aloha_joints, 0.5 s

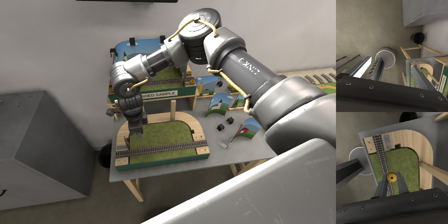R joints 92 5 -115 93 -64 1 -80, 492 -55 175, 0 0 -100, 98 -22 0, 24. L joints 164 58 -135 135 -84 40 -151, 330 401 497, 0 0 -100, 82 -57 0, 110. Torso joints 926. Base. Head -23 52. Camera 119 -30 765, 57 -24 -79, -39 -92 0
[2.868, 1.021, -2.349, 2.359, -1.464, 0.690, -2.629, 1.00, 1.603, 0.083, -2.016, 1.615, -1.124, 0.016, -1.392, 0.22, 0.926, 0.000, 0.000, 0.000, -0.403, 0.907]

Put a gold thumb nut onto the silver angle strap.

[2.868, 1.019, -2.347, 2.359, -1.462, 0.692, -2.627, 1.00, 1.644, -0.208, -2.156, 1.283, -1.002, 0.233, -2.265, 0.00, 0.926, 0.000, 0.000, 0.000, -0.401, 0.907]
